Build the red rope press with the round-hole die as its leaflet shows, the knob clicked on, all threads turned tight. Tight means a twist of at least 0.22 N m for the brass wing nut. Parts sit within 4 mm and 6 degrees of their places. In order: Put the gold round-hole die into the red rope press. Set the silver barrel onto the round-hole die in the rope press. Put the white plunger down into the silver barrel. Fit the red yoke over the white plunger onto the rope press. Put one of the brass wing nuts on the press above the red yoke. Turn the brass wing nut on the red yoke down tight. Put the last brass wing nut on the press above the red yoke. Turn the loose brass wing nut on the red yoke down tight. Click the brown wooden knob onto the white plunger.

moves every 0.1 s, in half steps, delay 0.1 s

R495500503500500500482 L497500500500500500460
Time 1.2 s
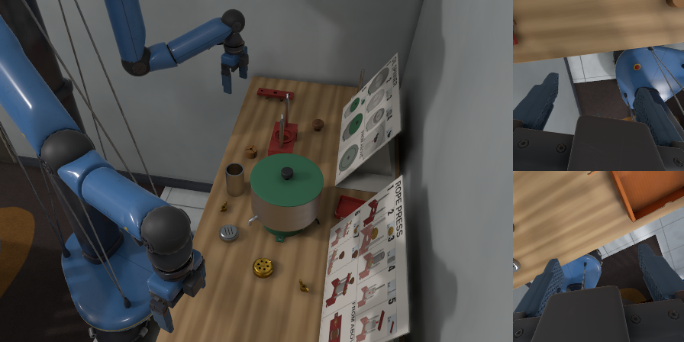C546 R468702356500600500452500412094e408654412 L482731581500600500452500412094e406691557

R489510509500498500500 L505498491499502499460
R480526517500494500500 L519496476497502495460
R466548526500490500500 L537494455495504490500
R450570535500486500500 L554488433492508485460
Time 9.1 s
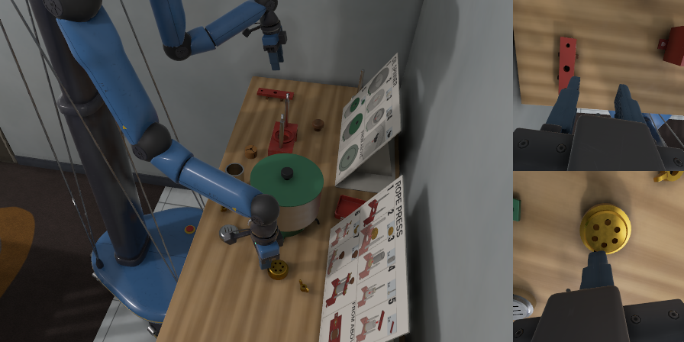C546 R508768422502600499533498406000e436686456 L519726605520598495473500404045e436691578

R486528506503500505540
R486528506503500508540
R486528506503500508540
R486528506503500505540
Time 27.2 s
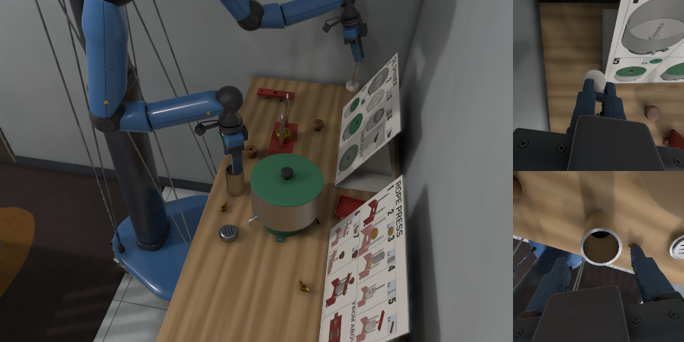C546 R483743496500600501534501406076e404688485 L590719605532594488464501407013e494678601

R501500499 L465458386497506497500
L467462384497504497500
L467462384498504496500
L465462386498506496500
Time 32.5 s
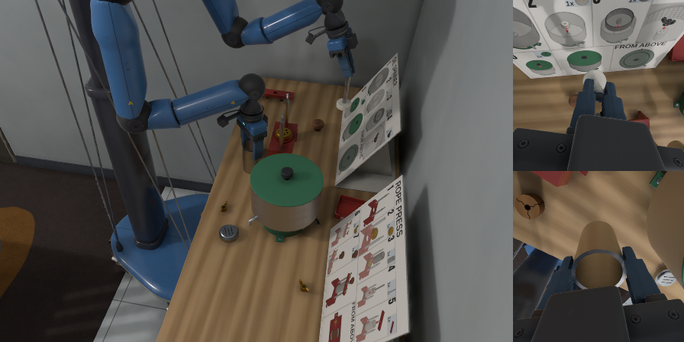C546 R496739506499600500552501415058e419691489 L572701554535592484457500410013e482682584

B457519501
B451522501
B448523501
B448522501
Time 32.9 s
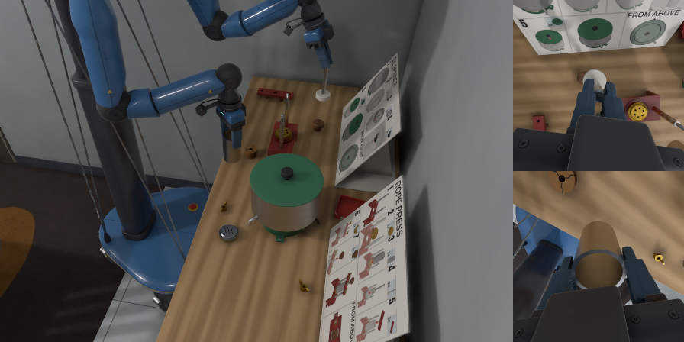C546 R479739518499600500553500415058e402691500 L554701567535592483457500410013e465682596

B450521501
B453520501
B458518500
B466515500
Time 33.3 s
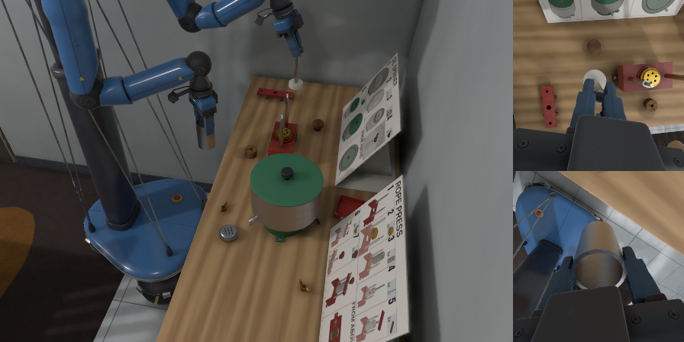C546 R459738531500600500553500415058e381691513 L535700580536592483458500409013e444683610

B476512501
B486507501
hold
hold
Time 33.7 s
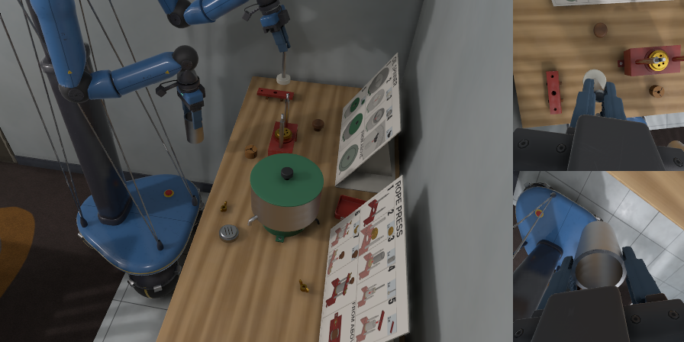C546 R449738539500600499553500415058e370691520 L524700588536592483458500409013e433683618

hold
L497500497
hold
hold
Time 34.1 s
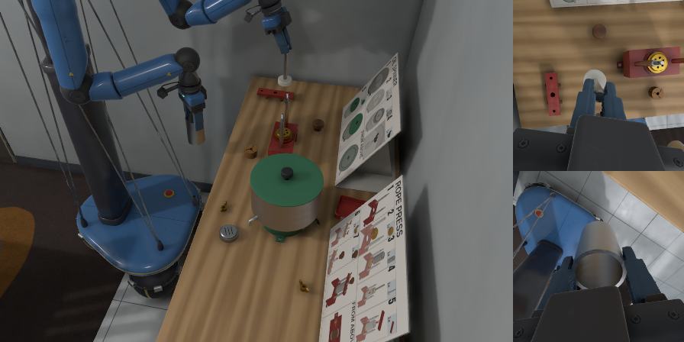C546 R450739537499600500553500415058e370691520 L525701586535592484458500409013e433683617

hold
hold
hold
R501498499
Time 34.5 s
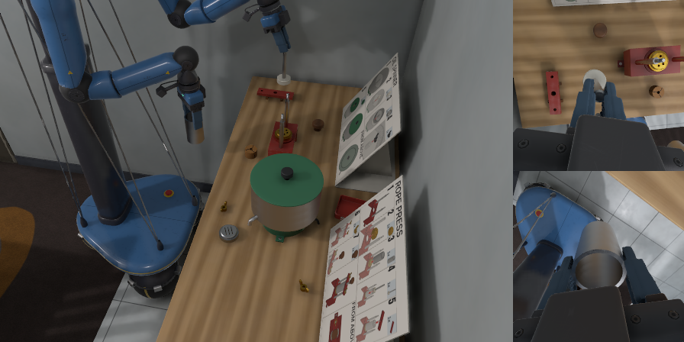C546 R449738538500600500553500415058e370691520 L524700587536592483458500409013e433683617

R513492501500498500500
R531484504500496500500
R556476507500494500500
R576470509500492500500
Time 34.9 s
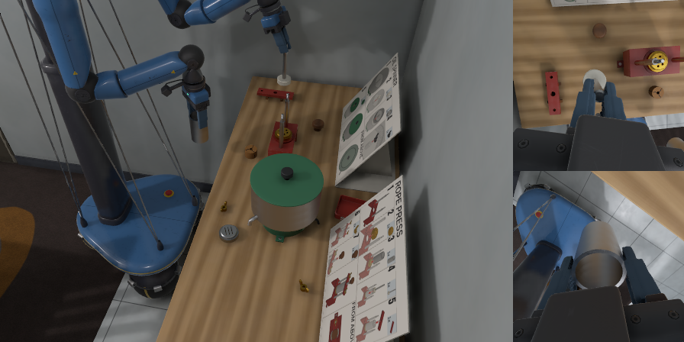C546 R455736538499600500555500416058e374691521 L525700587536592484458500409013e433683617

R591464509500490497500
R600462509500490497500
R602460509500490500500
R602458509501490499500
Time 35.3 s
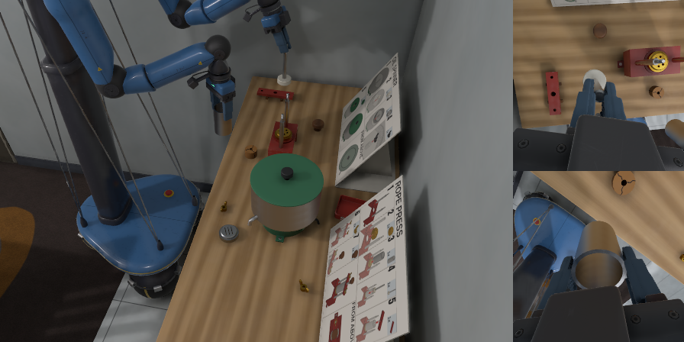C546 R476729540499600500561500421058e394690525 L525701587536592483458500409013e433683617

R600458509500488497500
R598460507500488497500
R590464508501490499500
R575468506501492499500
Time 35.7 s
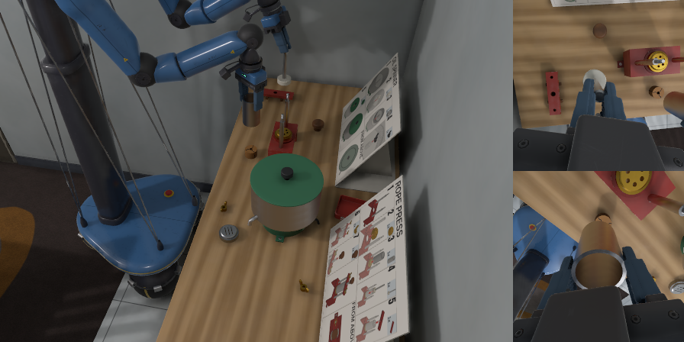C546 R499721542500600500567500426058e417682529 L525700587536592483458500409013e433683617

R553476504
R531482504499496499500
R511490502
R500494503
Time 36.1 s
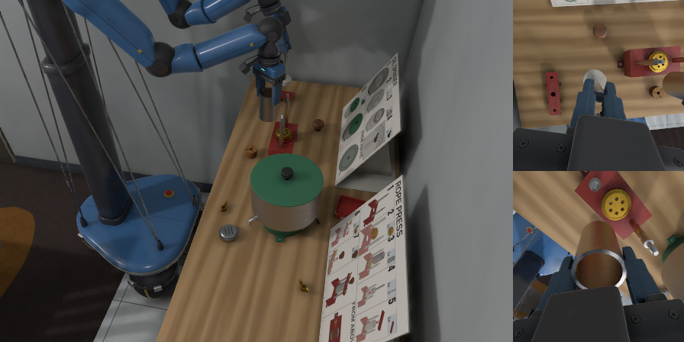C546 R510717543500600500570500429058e430674530 L525701587535592483458500409013e433683617

hold
hold
hold
hold
R493496499
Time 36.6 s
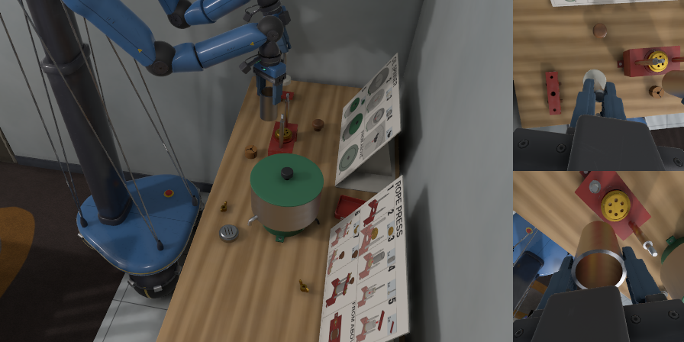C546 R510717543500600500570500429058e430674531 L525700587536592483458500409013e433683617

R490496499
R492498500
hold
R496496502
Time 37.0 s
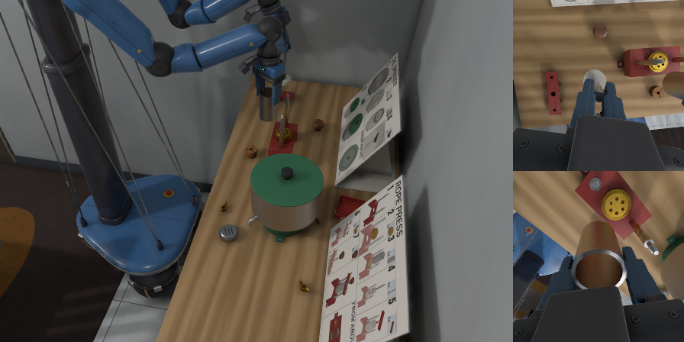C546 R510717543500600500570500429058e430674531 L525701587536592483458500409013e433683617

hold
R503496500
R522498496
R542502495
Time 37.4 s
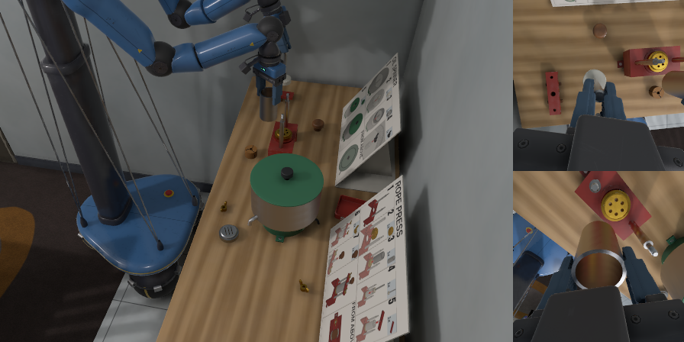C546 R511717543500600500570500429058e430674531 L525700587536592483458500409013e433683617

R555508493
R551520492
R528540496
R504552498
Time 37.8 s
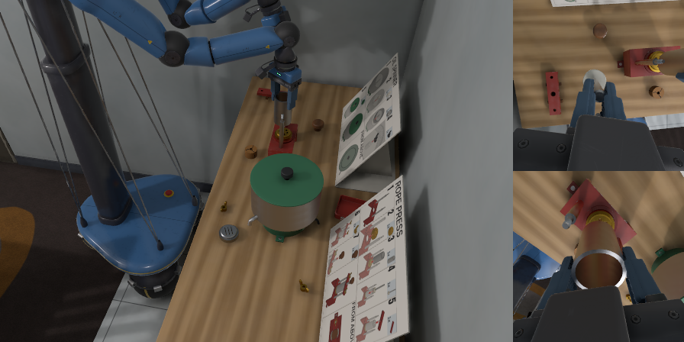C546 R522720541500600500570500429058e440666531 L525701587536592483458500409013e433683617

R493544499
R492530500
R492524500
R494518500
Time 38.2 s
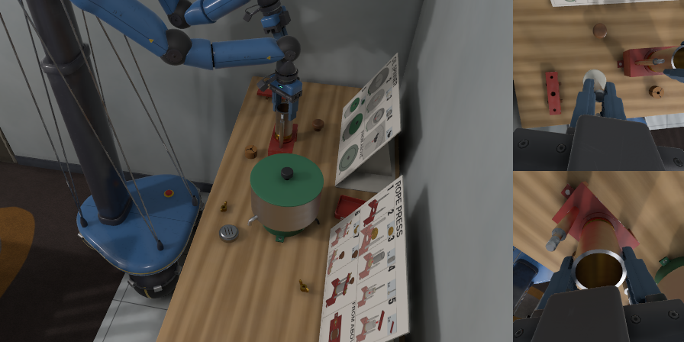C546 R523732541500600500570500429058e441664531 L525700587536592483458500409013e433683617

R494506500
hold
hold
hold
R493500499500500500512
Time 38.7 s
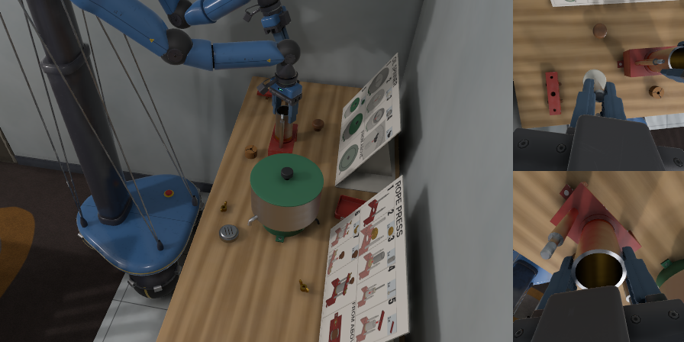C546 R523734541500600500570500429058e441664531 L525701587535592483458500409013e433683617

hold
hold
hold
hold
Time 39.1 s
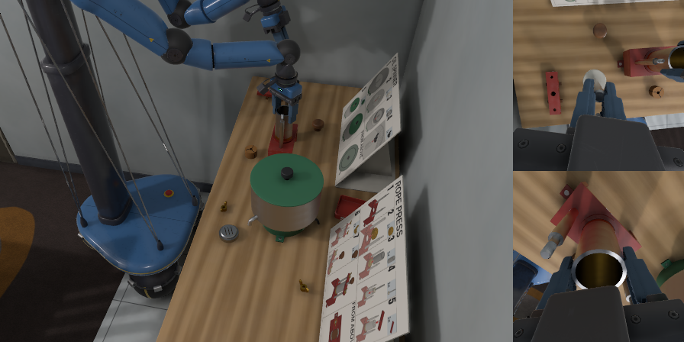C546 R523734541500600500570500429066e442664531 L525700587536592483458500409013e433683617

hold
R494490500
R496472502
R494450500500500500488 L494496495
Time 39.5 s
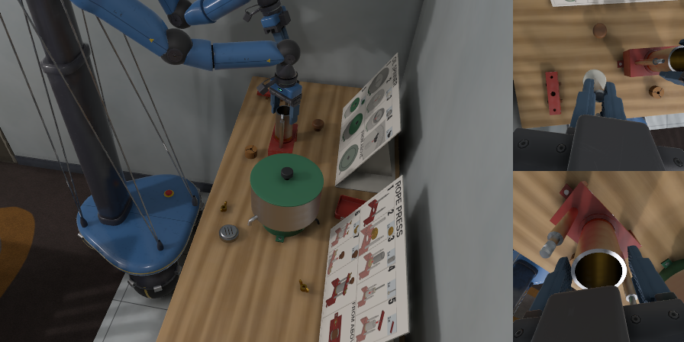C546 R523733541500600500570500429070e442664531 L525700587536592483458500409013e433683617

R493426496 L487494478500502500500
R483420480500502500500 L479488457500504500500
R460438446500504500500 L471482434500504500500
R438470420501506501500 L463478413500506500500
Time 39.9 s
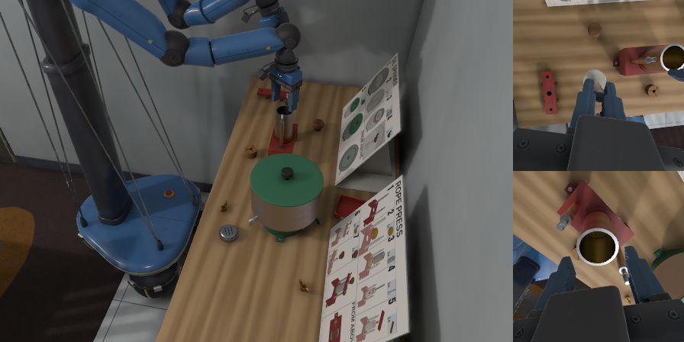C546 R522719539500600500570500428057e440666530 L523699582535592483457500410013e433683616

R423504409501510501500 L458474398500508500500
R416530411499512501500 L458476398500508500500
R412542416499512501500 L461478409500506500500
R413544420500510500500 L468480425500506500500
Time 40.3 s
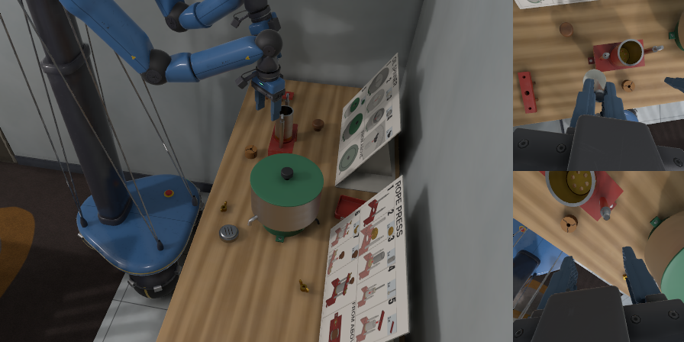C546 R507718521500600500565500424058e426677522 L515694561534592482452500412013e433681607

R414546423500510500500 L476486449
R414546423499512501500 L486492471499502499500
R414544423499512501500
R415544424499510501500 L496500499
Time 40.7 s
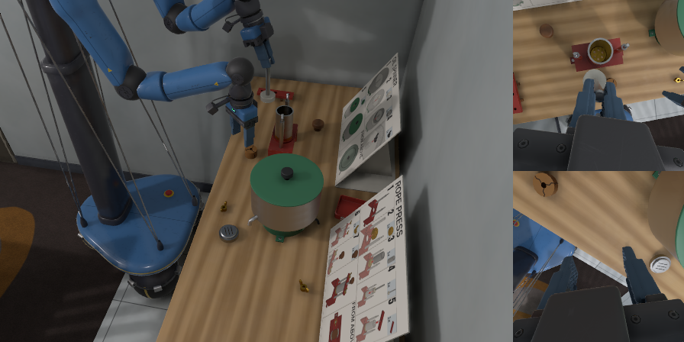C546 R488728503500600501558501419058e409686517 L510691549534592481450500414013e433679601

R423540431500510500500
R436534443500508500500
R454524459497506500500
R470514476
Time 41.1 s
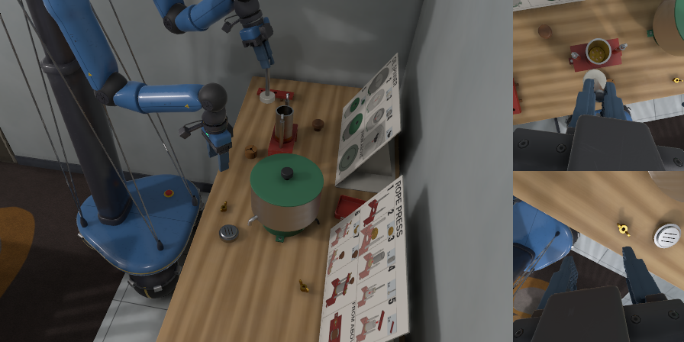C546 R472737488500600501552501415058e395689515 L510691548534592480449500414013e433679601

R487506491
R496502499
R499500501500500500500
L497498500
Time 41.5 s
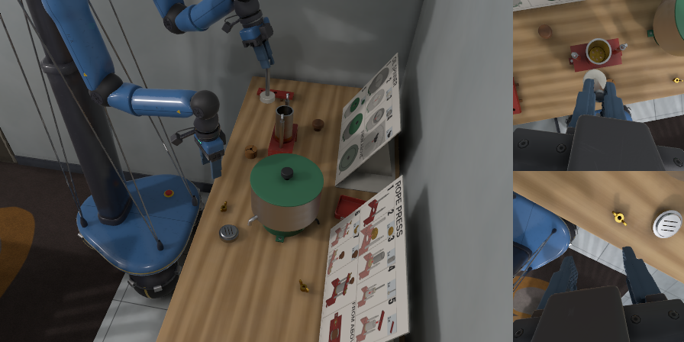C546 R468738484500600500551500414058e393690516 L510691549534592480450500414013e433679601

hold
hold
L493500499
L493498499
hold
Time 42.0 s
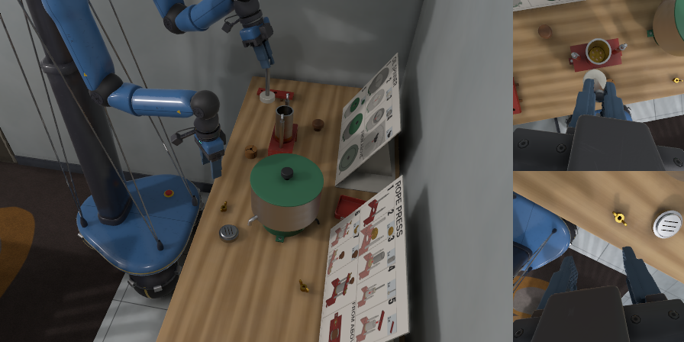C546 R468738484500600500551500414058e393690516 L510691548534592480450500414013e433679601

hold
L500500500
L512500492
L529500483
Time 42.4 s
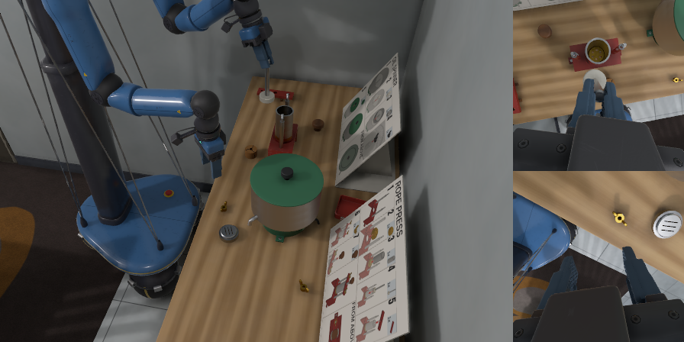C546 R468738485500600500551500414058e393690516 L509691548534592480450500414013e433679601

L545500473
L554502470
L545506476
L529512486
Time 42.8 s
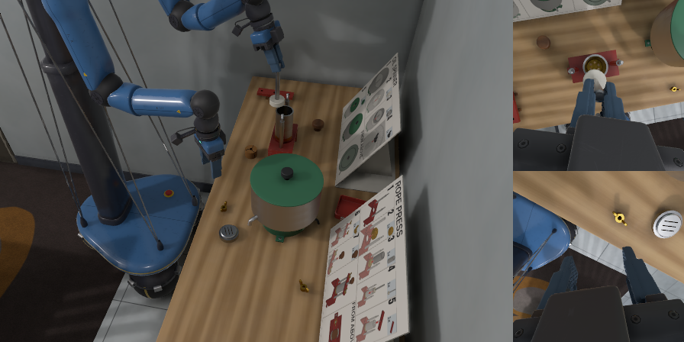C546 R468738485500600500551500414058e393690516 L517691544534592481449500414013e439674597

L511520494
L501524499
L496534502
L496544502
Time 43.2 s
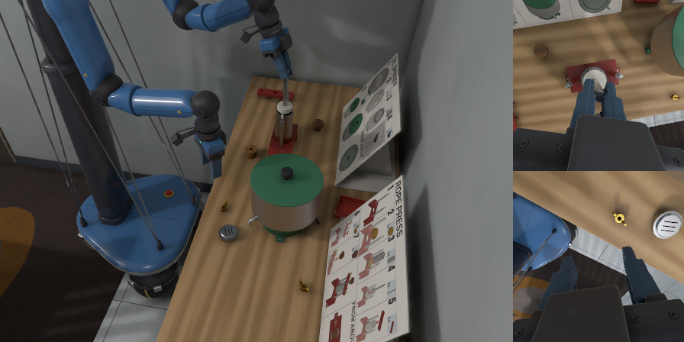C546 R468738485500600500551500414058e393690516 L524696540534592480449500414013e441673596

L496562502
L496572502
L496566502
L496552502
